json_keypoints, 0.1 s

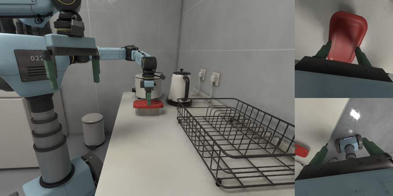R 475 0 259, 0 0 -100, 0 -100 0, 110. L 411 406 81, 1 0 -100, 70 -71 0, 74. Camera 887 -176 345, -60 73 -31, 77 64 2
{"right": {"points": [475.4, 0.4, 378.7, 475.5, 65.4, 258.7, 475.5, -64.6, 258.6]}, "left": {"points": [410.6, 405.6, 200.6, 444.6, 372.2, 80.8, 378.2, 439.2, 80.4]}}

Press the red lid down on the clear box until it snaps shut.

{"right": {"points": [476.2, 0.9, 378.2, 476.2, 65.9, 258.2, 476.2, -64.1, 258.2]}, "left": {"points": [410.5, 406.1, 189.3, 444.7, 372.2, 69.7, 378.4, 439.2, 68.9]}}
